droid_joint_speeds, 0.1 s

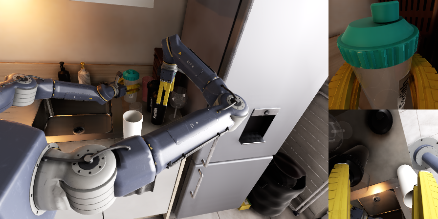R joints 94 60 -78 96 -135 132 94, 573 -437 237, 0 0 -100, -96 28 0, 105. L joints 81 -10 -112 49 -8 -31 -53, 849 -264 131, 81 -56 -15, -57 -82 0, 80. Camera -223 -329 754, 80 -11 -59, -5 -99 13

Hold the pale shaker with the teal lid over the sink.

[-0.05, -0.40, 0.15, -0.03, -0.12, 0.16, 0.87, 0.04, 0.18, 0.54, -0.11, 1.09, -0.24, -0.21, 0.24, 0.36]
